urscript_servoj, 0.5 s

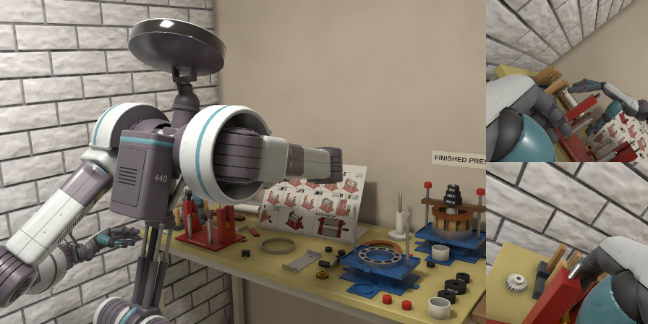R joints 94 -1 -99 98 47 -42 42, 472 431 92, 2 20 -98, 28 94 20, 119, tips 21 -14 151, 34 125 155, 9 130 155. L joints -42 -4 49 122 139 -56 -19, 166 426 82, 67 -74 -4, -74 -67 -3, 60, tips 21 -18 153, 30 -98 155, 6 -98 155. Torso joints 515. Base. Camera -755 -946 675, 73 65 -20, 66 -75 -5
servoj([1.6431, -0.0244, -1.7280, 1.7056, 0.8128, -0.7257, 0.7363]) # right
rq_move(0) # right
set_thumb([0.021, -0.014, 0.151]) # right
set_index([0.034, 0.125, 0.155]) # right
set_middle([0.009, 0.130, 0.155]) # right
servoj([-0.7246, -0.0703, 0.8471, 2.1245, 2.4181, -0.9721, -0.3377]) # left
rq_move(127) # left
set_thumb([0.021, -0.018, 0.153]) # left
set_index([0.030, -0.098, 0.155]) # left
set_middle([0.006, -0.098, 0.155]) # left
set_torso([0.515])
set_base([0.000, 0.000, 0.0000])

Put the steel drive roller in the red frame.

servoj([1.6911, -0.0214, -1.6927, 1.7349, 0.8685, -0.7585, 0.7315]) # right
rq_move(45) # right
set_thumb([0.021, 0.003, 0.153]) # right
set_index([0.033, 0.118, 0.155]) # right
set_middle([0.009, 0.120, 0.155]) # right
set_thumb([0.022, -0.018, 0.153]) # left
set_middle([0.006, -0.098, 0.154]) # left
